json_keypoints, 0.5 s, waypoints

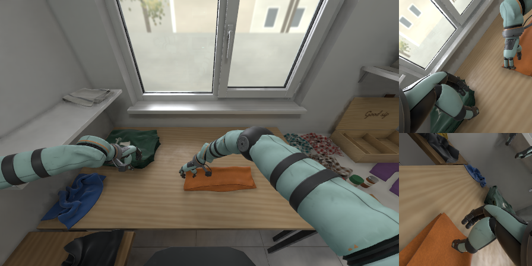R 468 59 896, 0 0 -100, 1 100 0, 37, tips 13 15 104, 18 64 105, 3 64 105. L 417 265 1081, 0 0 -100, -98 20 0, 36, tips 13 -15 104, 17 -64 105, 3 -63 105. Base. Head 0 40. Camera 86 3 1533, 75 0 -66, 0 -100 0
{"right": {"points": [468.1, 58.7, 1016.2, 467.8, 30.3, 896.2, 468.5, 87.0, 896.2], "thumb": [12.8, 14.5, 104.4], "index": [17.9, 63.9, 105.0], "middle": [3.1, 63.8, 104.9]}, "left": {"points": [416.3, 265.0, 1200.6, 389.1, 270.5, 1080.6, 444.0, 259.5, 1080.7], "thumb": [12.9, -15.0, 104.0], "index": [17.5, -63.8, 104.8], "middle": [3.1, -63.5, 105.2]}, "base": [0.0, 0.0, 0.000], "head": [0.002, 0.700]}

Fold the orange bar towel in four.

{"right": {"points": [468.8, 61.1, 989.2, 468.6, 32.3, 869.2, 469.3, 89.8, 869.2], "thumb": [12.9, 13.9, 104.6], "middle": [3.0, 64.2, 104.9]}, "left": {"points": [416.3, 264.9, 1200.7, 389.0, 270.3, 1080.7, 444.1, 259.3, 1080.8], "thumb": [13.0, -14.9, 104.0], "middle": [3.0, -63.6, 105.2]}, "base": [-0.1, -0.1, 0.000]}
